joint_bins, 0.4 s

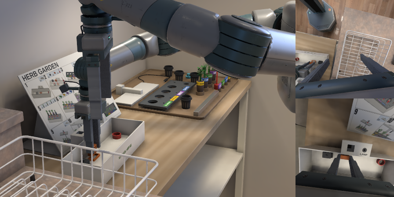R joints 84 0 -92 54 -94 84 71, 722 47 52, 0 0 -100, -28 -96 0, 35. L joints 113 53 -95 87 103 -104 35, 624 400 331, 0 0 -100, 0 100 0, 128. Torso joints 719. Base. Camera 440 1409 697, 7 -94 -33, -100 -7 -2

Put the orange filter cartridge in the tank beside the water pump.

127 128 127 131 127 127 130 58 128 128 128 128 128 128 128 255 128 128 128 128
